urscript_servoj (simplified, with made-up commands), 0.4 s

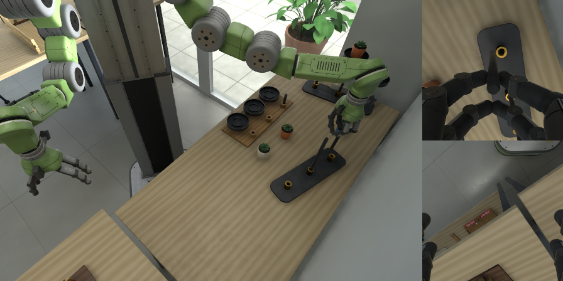R joints 9 -39 74 81 113 156 14, 387 -246 241, 0 0 -100, 0 100 0, 126, tips 18 -74 147, 18 74 147, -18 74 147, -18 -74 147. L joints 59 33 29 32 141 116 -92, 374 680 185, 0 0 -100, 100 8 -1, 7, tips 18 11 147, 18 -11 147, -18 -5 146, -18 6 146. Torso joints 834. Base. Camera 879 108 930, -60 13 -79, 23 97 -2
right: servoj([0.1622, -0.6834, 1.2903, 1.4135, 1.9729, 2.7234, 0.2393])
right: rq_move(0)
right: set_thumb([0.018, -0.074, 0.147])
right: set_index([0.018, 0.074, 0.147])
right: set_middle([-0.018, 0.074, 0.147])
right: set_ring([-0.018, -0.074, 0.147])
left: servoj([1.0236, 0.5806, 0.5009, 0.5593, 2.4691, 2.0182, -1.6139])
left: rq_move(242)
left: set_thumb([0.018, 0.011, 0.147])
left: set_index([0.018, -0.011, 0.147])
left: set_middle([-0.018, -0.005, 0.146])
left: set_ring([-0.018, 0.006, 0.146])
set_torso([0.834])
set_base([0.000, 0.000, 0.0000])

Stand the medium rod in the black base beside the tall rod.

right: servoj([0.1632, -0.6863, 1.2912, 1.4157, 1.9729, 2.7234, 0.2384])
left: servoj([0.9967, 0.6683, 0.4041, 0.5197, 2.5116, 1.9396, -1.5452])
left: rq_move(255)
left: set_thumb([0.018, 0.000, 0.142])
left: set_index([0.018, 0.005, 0.139])
left: set_middle([-0.018, 0.007, 0.139])
left: set_ring([-0.018, -0.006, 0.139])
